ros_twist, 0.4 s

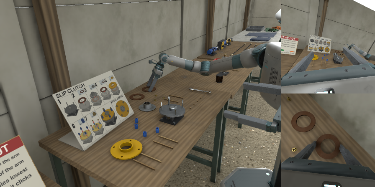R 791 -457 16, 45 9 -89, 19 -98 0, 103. L 424 457 332, 76 -65 -7, -58 -72 38, 128. Base. Camera 646 1095 628, 13 -91 -39, -99 -11 -5

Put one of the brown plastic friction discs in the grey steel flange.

right_twist: {linear: {x: -0.007, y: 0.017, z: 0.085}, angular: {x: 0.00, y: 0.01, z: 0.17}}
right_gripper: {position: 0.093}
left_twist: {linear: {x: 0.001, y: 0.000, z: 0.000}, angular: {x: 0.00, y: 0.00, z: 0.00}}
left_gripper: {position: 0.128}
cmd_vel: {linear: {x: 0.000, y: 0.000}, angular: {z: 0.000}}
